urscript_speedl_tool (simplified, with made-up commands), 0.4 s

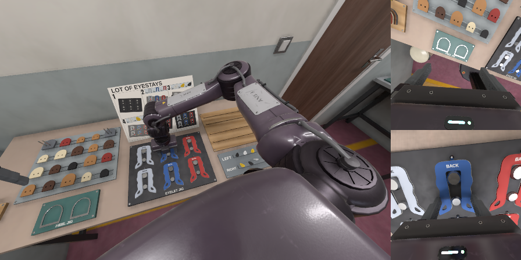R -141 616 316, 1 100 0, 97 -1 26, 67. L -511 359 70, 0 100 0, 85 0 52, 110. Base. Head -31 53. Camera 632, 0 80 60, 100 0 0

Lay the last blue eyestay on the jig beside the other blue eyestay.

right: speedl(in_tool([0.000, 0.000, 0.000, 0.00, 0.00, 0.00]), a=5)
right: rq_move(77)
left: speedl(in_tool([0.000, 0.000, 0.000, 0.00, 0.00, 0.00]), a=5)
left: rq_move(0)
set_base([0.000, 0.000, 0.000])
set_head([0.00, 0.00])
